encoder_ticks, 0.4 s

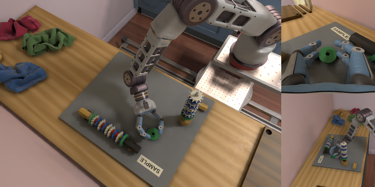R joints 39 55 99 76 69 -62, 859 -175 40, 54 73 -42, 81 -59 0, 32, tips 18 -24 146, 18 24 146, -18 32 147, -18 -35 147. Torso joints 418. Base. Camera 1074 -55 853, -37 -30 -88, -57 82 -4
2490,2678,3170,2915,2835,1340,32,18,-24,146,18,24,146,-18,32,147,-18,-35,147,418,0,0,2048

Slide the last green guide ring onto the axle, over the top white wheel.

2491,2623,3193,2904,2842,1371,32,18,-24,146,18,24,146,-18,25,145,-18,-27,146,418,0,0,2048
